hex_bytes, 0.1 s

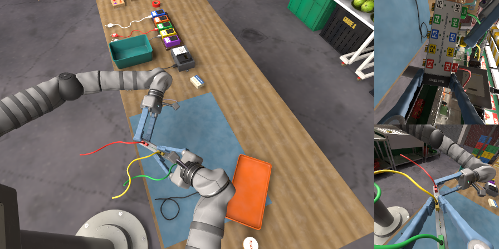R -104 653 277, -66 47 58, 48 -33 81, 9. L -184 717 362, -25 32 -92, -16 -95 -28, 69. Camera 871, -2 86 51, 100 2 0

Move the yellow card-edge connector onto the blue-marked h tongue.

7F5808808800800800FFF800800800800800800858
